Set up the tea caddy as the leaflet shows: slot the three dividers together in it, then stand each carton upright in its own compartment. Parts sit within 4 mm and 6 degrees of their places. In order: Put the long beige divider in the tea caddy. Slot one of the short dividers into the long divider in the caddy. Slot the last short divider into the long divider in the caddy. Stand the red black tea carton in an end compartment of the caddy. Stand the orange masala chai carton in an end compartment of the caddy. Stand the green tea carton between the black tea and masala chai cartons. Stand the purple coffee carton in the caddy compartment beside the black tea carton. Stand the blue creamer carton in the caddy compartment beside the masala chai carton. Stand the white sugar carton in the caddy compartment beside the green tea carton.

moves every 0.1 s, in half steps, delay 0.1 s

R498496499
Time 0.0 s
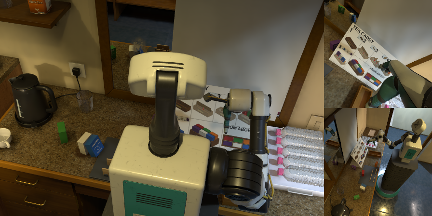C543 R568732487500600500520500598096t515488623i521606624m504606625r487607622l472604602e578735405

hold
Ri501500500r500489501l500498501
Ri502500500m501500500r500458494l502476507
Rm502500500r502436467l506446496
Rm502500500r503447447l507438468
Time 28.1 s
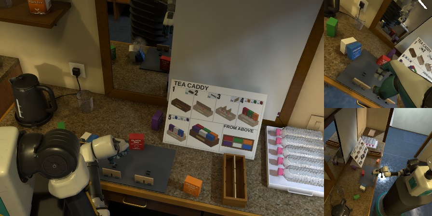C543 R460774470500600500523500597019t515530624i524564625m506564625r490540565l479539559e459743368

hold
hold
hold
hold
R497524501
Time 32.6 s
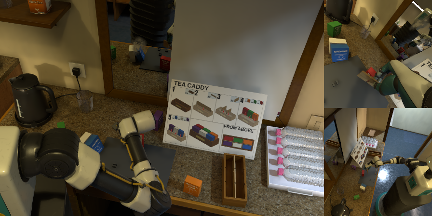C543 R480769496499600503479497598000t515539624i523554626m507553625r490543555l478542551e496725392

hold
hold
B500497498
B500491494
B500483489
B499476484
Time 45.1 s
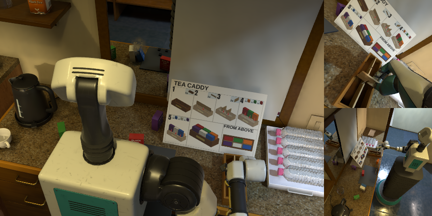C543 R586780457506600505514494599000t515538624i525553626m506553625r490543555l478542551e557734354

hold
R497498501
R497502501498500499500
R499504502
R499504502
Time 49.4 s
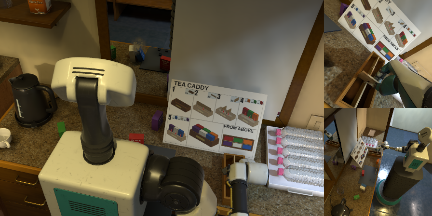C543 R586786457503600505510495599000t515538624i523553626m507553625r490543555l478542551e556735355

R497508501
R497508501
R497508501
R499508502
R499508502
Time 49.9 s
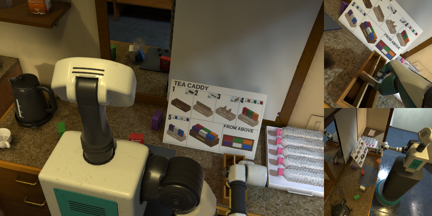C543 R586789457503600505510495599000t515538624i523553626m507553625r490543555l478542551e555736356

R497508501
R498508499
R498508499
R497508501
R497508501
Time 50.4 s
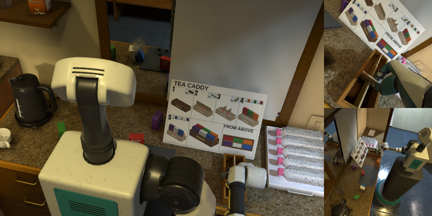C543 R586791457503600505510495599000t515538624i523553626m507553625r490543555l478542551e554737357

R499508502
R500508500
R497506501
hold
R498500499
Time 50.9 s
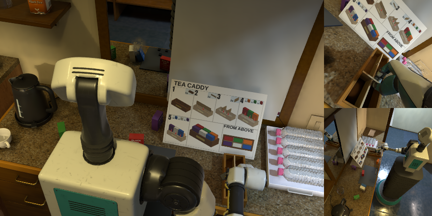C543 R586793457503600505510495599000t515538624i523553626m507553625r490543555l478542551e553737357

hold
hold
R498498499t501509497i500495498m499496498
Rt499500500i500499500m500499500
Rt500498500i500502500m500502500
R497494501t500496500i500504500m500504500
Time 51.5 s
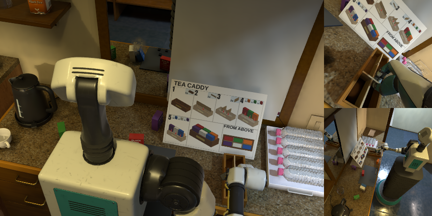C543 R586793457503600505510495599003t515536625i523554626m507554625r490543555l478542551e553737357

R497474501t500492500i499510500m500510500r500499502l500499501
R496448500i500510500m500509500r501496503l501497503
R486426497500504500500t500497500i500506500m500506500r500499505l501498505
R471416490500508500500m500502500r500499504
R442428481497516501500r500500507l500500503
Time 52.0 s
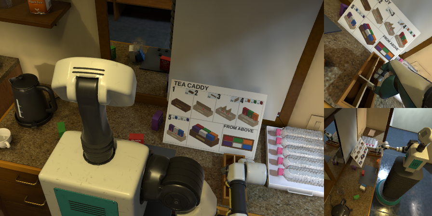C543 R583781456503600505513495599018t515530625i523564626m506563625r490541560l479539555e557734353

R419448472496524502500t500499500m500501500r500499505l500501503
R408474468495530504500t500499500r500499504
R410490467495530504500i501501500r500500502l500500502
R427498475495524504500
R448500482496516502500
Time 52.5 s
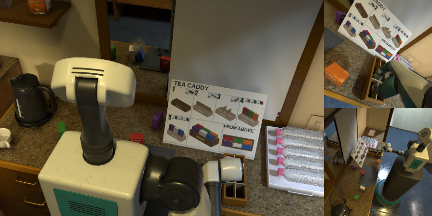C543 R563774448501600501535498594020t515529625i524564626m506564625r490540566l478540558e535743349

R473500491497508501500l501500501
hold
hold
R499498502
hold
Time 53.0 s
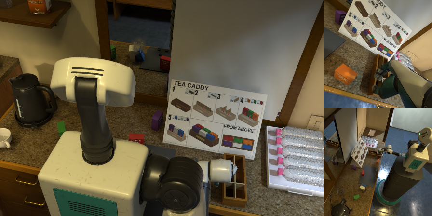C543 R560774447500600500538500592020t515530625i524564626m506564625r490540566l479539559e529745350

hold
hold
R496498502
hold
hold
hold
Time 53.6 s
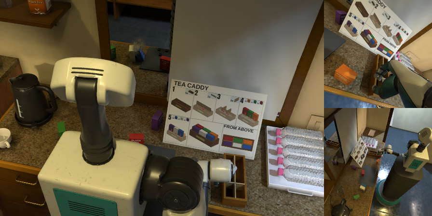C543 R560774447500600500538500592020t515530625i524564626m506564625r490540566l479540559e529745350

B500503501
B498511505
B496522511
B494533517
B493543522
B492551525
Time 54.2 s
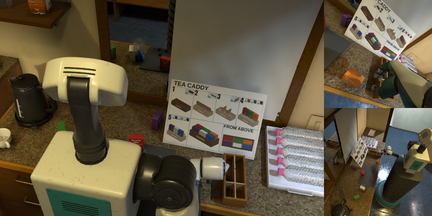C543 R547774451500600500535500594020t515530625i524564626m506564625r490540566l479540559e515745354

R496498502 B491555527
B490556527
B491553527
B492549524
B493542521
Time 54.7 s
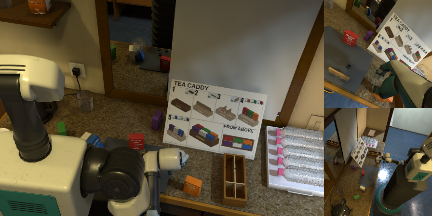C543 R509774459501600500526500597020t515530625i524564626m506564625r490540566l479540559e490745359

B494533516
B496522511
B498510505
hold
hold
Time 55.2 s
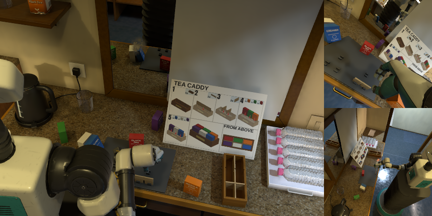C543 R492774461501600500521500598020t515530625i524564626m506564625r490540566l479540559e480745361

hold
hold
hold
hold
hold
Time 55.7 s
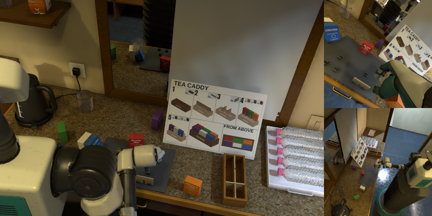C543 R493774461500600500521500598020t515530625i524564626m506564625r490540566l479540559e480745361

hold
R499522502
R498544503
R496554502
R496544502
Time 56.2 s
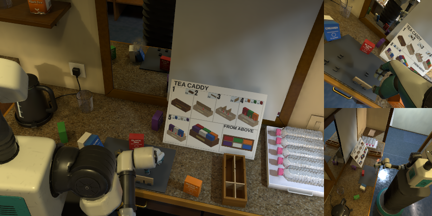C543 R493780462500600500521500598020t515530625i524564626m506564625r490540566l479540559e478745360

R497526501
hold
hold
hold
hold
R497516501t500501500i500499500m500499500
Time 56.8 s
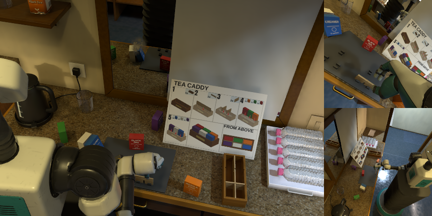C543 R493785462500600500521500598020t515530625i524564626m506564625r490540566l479540559e477745360

R500536500i500498500m499500500
R500542500t501506499i499496499m500498500r500500499
R500534500t500505500i500494500m500496500r500500499
R497520501t500505500i500494500r499500500
R497508501t500503500i500495500m500495500r500500501
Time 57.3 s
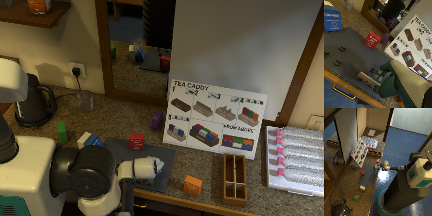C543 R494793462500600500521500598011t515534624i524560626m506561625r490540566l479540559e475746359

Rt500504500i500494500m500495500
Rt500504500i500494500m500495500
Rt500504500i500494500m500495500
Rt500499500i499499499m500495500
Rt500502499i499496499m500499500
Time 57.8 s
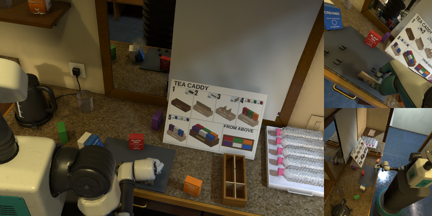C543 R493793462500600500521500598002t515537625i525554627m506555626r490540567l479539559e475746359

Rt501509497i498493497m500498498r500500499l500500499
Rt502518494i499493497m499496497r500500497l500500497
R498496499t502522492i498492496m499494496
R498478499r500500497
R500458500m500495498r500500497l501501498
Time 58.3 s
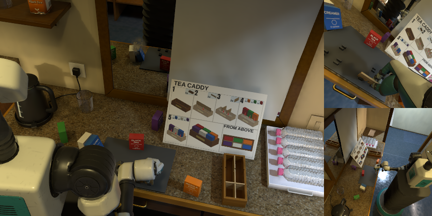C543 R493793462500600500522500598000t515537625i524551626m506552624r490540564l479540557e475746359

R499438502t502520493m500496498r500500497l501501498
R501428505i498493497r500500497l501501498
R512416519500496500500i498495498m500494497r500500497l500500498
R527414534500492500500
R543430554500486500500m499492496r500501497l500500498
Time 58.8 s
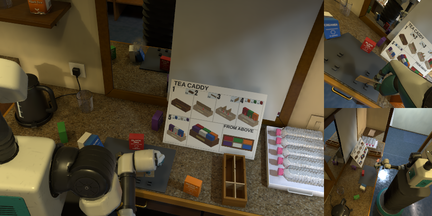C543 R495777464500600501520499598000t514537625i523550625m506554625r490540560l479541554e484744363

R555454568502484501500
R565476576502482501500
R567490577502482501500t504519493r499501499l500501499
R563494575503482499500
R555496568503482499500
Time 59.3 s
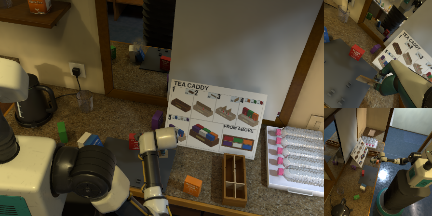C543 R511769481500600501505499600000t513537625i523550626m505554625r490541557l479541552e503736380

R543496554503486499500t505519493r500501499l500501499
R531496538503490499500
R515496518
R506496506
hold
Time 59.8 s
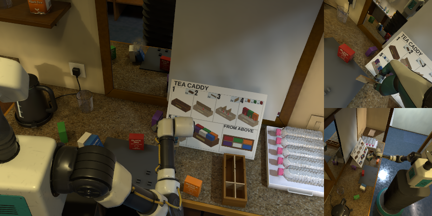C543 R520769492499600503496497600000t514537625i523550626m505554624r490542556l478542551e506733389

hold
hold
hold
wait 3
B500498499
B502490495
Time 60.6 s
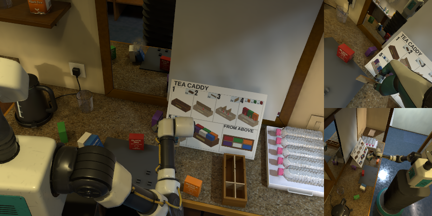C543 R520769492500600503496497600000t514537625i523550626m505554624r490542556l478542551e506733389

R499498497 B504479489
B506468484
B507459479
B507453476
B508448473
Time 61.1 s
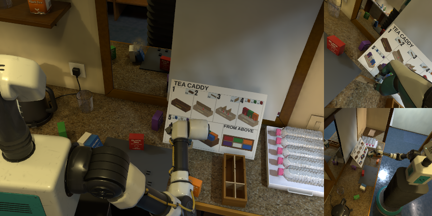C543 R541769488500600503501497600000t514537625i523550626m505554624r490542556l478542551e525733385

B508447473
Rt505520493i500496498r500501499 B508448474
B508453476
B507459478
B505468483
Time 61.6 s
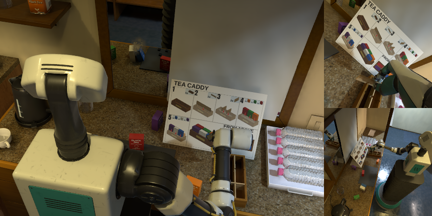C543 R578769478500600503511497599000t514537625i524550626m505554625r490543556l478542551e551733378

B504478489
B502490495
hold
hold
hold
